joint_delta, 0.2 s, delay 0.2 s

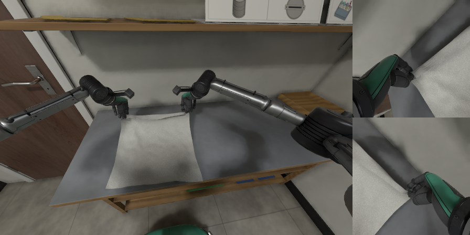R joints 80 42 -72 92 57 -70 39, 603 -146 893, -9 -2 -100, 98 19 -9, 0, tips 17 49 120, 29 54 125, 4 53 124, -13 49 121, -27 51 109. L joints 80 44 -73 92 57 -69 39, 604 161 891, -9 2 -100, -98 16 9, 0, tips 14 -50 120, 17 -60 126, 5 -50 123, -13 -50 121, -27 -51 109. Torso joints 225. Base. Head -9 34. Camera 151 -13 1281, 72 -12 -68, -15 -99 2

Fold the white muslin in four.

R485451496397489551462500t502522487i491484492m500492496r500500500l500500500 L487443495389491546457500t505479488i503524490m500505498r500500500l500500500 E499500
